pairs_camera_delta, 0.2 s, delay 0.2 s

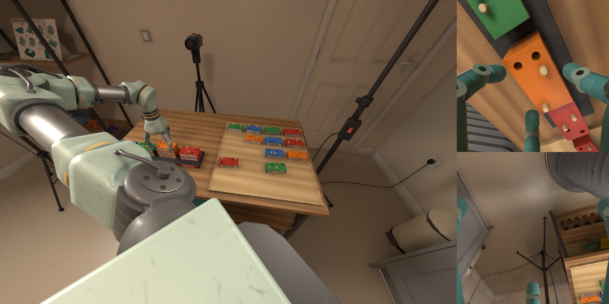R 380 282 115, 0 71 71, -57 -58 58, 142, tips 0 -82 147, 71 41 147, -71 41 147. L -296 -34 704, 1 70 71, 15 -71 69, 69, tips 0 45 147, 36 -21 147, -36 -22 147. Base. Head 55 45. Camera 576, 0 -71 -71

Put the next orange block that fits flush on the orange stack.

R: position x=+0 y=+1 z=-1 rotation rx=+0.1 ry=+0.0 rz=+0.0 | L: position x=+67 y=-38 z=-12 rotation rx=+0.1 ry=+0.6 rz=+0.7 grip=+18 thumb thumb_x=+0 thumb_y=+7 thumb_z=+0 index index_x=+9 index_y=-5 index_z=+0 middle middle_x=-9 middle_y=-4 middle_z=+0 | base forward=+0 left=+0 turn_left=+0.0
